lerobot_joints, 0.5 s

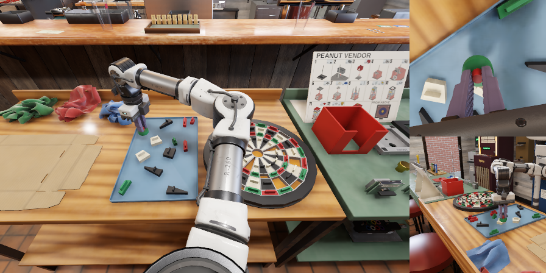R joints 26 100 -88 82 -81 93 -7, 804 156 71, 1 0 -100, 90 -44 1, 12. Torso joints 590. Base. Camera 251 -11 525, 71 -10 -69, -14 -99 0
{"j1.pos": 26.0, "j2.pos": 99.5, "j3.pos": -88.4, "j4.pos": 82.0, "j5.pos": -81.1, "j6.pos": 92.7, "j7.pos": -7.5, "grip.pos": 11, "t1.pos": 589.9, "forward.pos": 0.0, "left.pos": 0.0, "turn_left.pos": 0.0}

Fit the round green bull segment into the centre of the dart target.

{"j1.pos": 48.1, "j2.pos": 100.5, "j3.pos": -84.4, "j4.pos": 98.2, "j5.pos": -78.9, "j6.pos": 93.8, "j7.pos": -12.8, "grip.pos": 0, "t1.pos": 589.7, "forward.pos": 0.0, "left.pos": 0.0, "turn_left.pos": 0.0}
